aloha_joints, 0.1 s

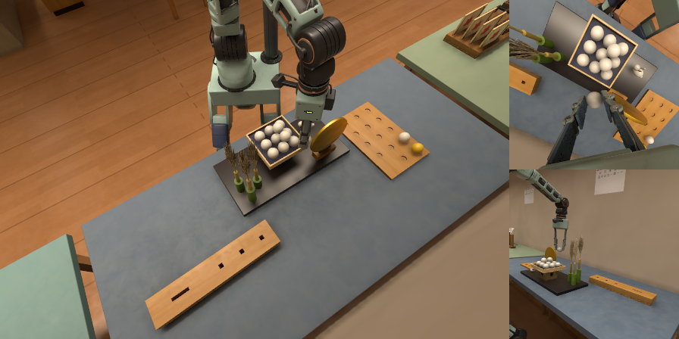R joints -3 10 32 106 -6 65 -41, 386 225 205, 0 1 -100, -98 20 0, 35. Torso joints 276. Base. Camera 793 139 772, -47 -8 -88, -2 100 -8
[-0.059, 0.176, 0.561, 1.854, -0.098, 1.136, -0.713, 0.25, 0.276, 0.000, 0.000, 0.000]

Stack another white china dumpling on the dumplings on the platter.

[0.017, 0.076, 0.531, 1.993, -0.044, 1.085, -0.834, 0.22, 0.276, 0.000, 0.000, 0.000]
